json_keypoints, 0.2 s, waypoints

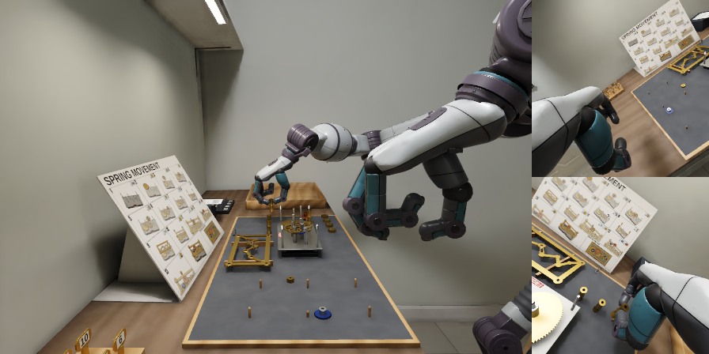R 812 -233 82, 0 0 -100, 100 4 0, 1, tips 24 40 133, 27 70 136, 9 54 82. L 638 473 211, 0 0 -100, -100 8 0, 19, tips 24 -31 133, 25 -85 135, 9 -55 93. Base. Camera 793 852 357, 3 -99 -16, -100 -2 -3
{"right": {"points": [811.2, -232.6, 201.9, 800.9, -233.5, 81.9, 822.3, -232.6, 82.0], "thumb": [23.8, 40.0, 133.1], "index": [27.1, 70.2, 135.8], "middle": [8.9, 53.5, 81.7]}, "left": {"points": [638.2, 472.3, 331.1, 618.5, 474.3, 211.2, 656.9, 471.0, 211.0], "thumb": [24.0, -31.1, 133.1], "index": [25.3, -85.5, 134.9], "middle": [8.9, -54.7, 92.5]}, "base": [0.0, 0.0, 0.000]}

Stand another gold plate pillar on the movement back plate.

{"right": {"points": [798.7, -199.1, 234.9, 789.1, -200.6, 114.9, 809.0, -198.5, 115.0], "thumb": [24.2, 44.3, 131.9], "index": [28.1, 64.5, 132.4], "middle": [8.9, 54.6, 79.9]}, "left": {"points": [638.3, 472.7, 330.8, 618.3, 474.7, 210.9, 657.0, 471.5, 210.7], "thumb": [23.8, -30.5, 133.3], "index": [25.8, -84.9, 134.7], "middle": [8.9, -54.5, 92.1]}, "base": [0.1, 0.1, 0.000]}
